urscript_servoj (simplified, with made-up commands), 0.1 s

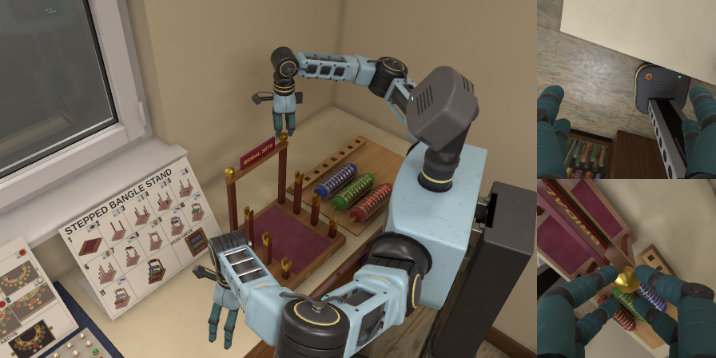R joints 100 52 -85 90 -84 103 -84, 509 -272 344, 0 -1 -100, 54 -84 1, 14, tips 18 -15 131, 19 16 131, -19 15 131, -19 -15 131. L joints -16 120 11 129 -71 66 -48, 368 300 256, 0 0 -100, 0 -100 0, 112, tips 19 66 131, 19 -66 131, -19 -66 131, -19 66 131. Torso joints 812. Base. Camera 50 791 1174, 32 -67 -66, -90 -43 0
right: servoj([1.7496, 0.9075, -1.4917, 1.5703, -1.4665, 1.7924, -1.4628])
right: rq_move(222)
right: set_thumb([0.018, -0.015, 0.131])
right: set_index([0.019, 0.016, 0.131])
right: set_middle([-0.019, 0.015, 0.131])
right: set_ring([-0.019, -0.015, 0.131])
left: servoj([-0.2867, 2.1018, 0.1916, 2.2480, -1.2333, 1.1602, -0.8357])
left: rq_move(0)
left: set_thumb([0.019, 0.066, 0.131])
left: set_index([0.019, -0.066, 0.131])
left: set_middle([-0.019, -0.066, 0.131])
left: set_ring([-0.019, 0.066, 0.131])
set_torso([0.812])
set_base([0.000, 0.000, 0.0000])

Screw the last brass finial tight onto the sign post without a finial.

right: servoj([1.7401, 0.9130, -1.4792, 1.5769, -1.4724, 1.7939, -2.0378])
right: rq_move(221)
right: set_thumb([0.018, -0.016, 0.131])
right: set_index([0.019, 0.016, 0.132])
set_base([0.000, 0.000, -0.0001])
